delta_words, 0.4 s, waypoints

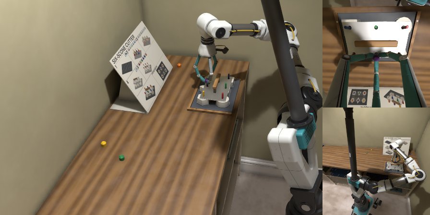R 143 995 1551, -1 100 2, -74 1 -67, 17, tips 0 -16 199, 13 7 199, -12 7 199. Base. Camera 1074, -4 59 81, 100 7 0

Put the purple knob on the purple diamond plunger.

R down 2 near 1 close 15t500502499i497498499m503498499 B500500500
